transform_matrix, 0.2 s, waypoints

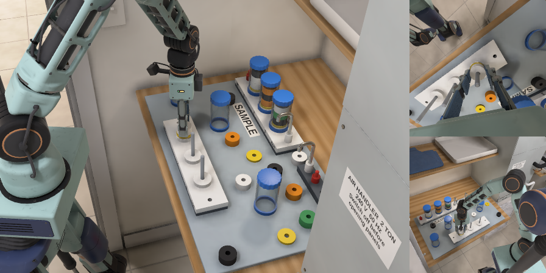R 321 321 87, 0 0 -100, 0 100 0, 40. Base. Camera 430 -692 989, -4 73 -68, 100 6 1
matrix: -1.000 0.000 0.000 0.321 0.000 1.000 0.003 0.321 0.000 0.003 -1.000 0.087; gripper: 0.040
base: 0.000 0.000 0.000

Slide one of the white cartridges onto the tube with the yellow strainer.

matrix: -1.000 0.008 0.004 0.321 0.008 1.000 -0.002 0.321 -0.004 -0.002 -1.000 0.087; gripper: 0.049
